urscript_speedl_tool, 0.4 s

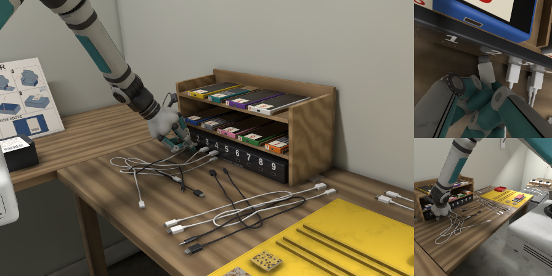R -89 435 1130, 58 80 17, 12 13 -98, 2, tips 0 0 137, -21 7 91, 8 10 151, 13 5 115, 9 -6 116. Base. Camera 459, -2 34 94, 100 7 0

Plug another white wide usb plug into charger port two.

speedl(in_tool([-0.001, -0.002, 0.000, 0.00, 0.00, 0.00]), a=5)
rq_move(254)
set_thumb([0.000, -0.003, 0.003])
set_index([0.000, 0.000, 0.000])
set_middle([0.000, 0.000, 0.000])
set_ring([0.000, 0.000, 0.000])
set_little([0.000, 0.000, 0.000])
set_base([0.000, 0.000, 0.000])
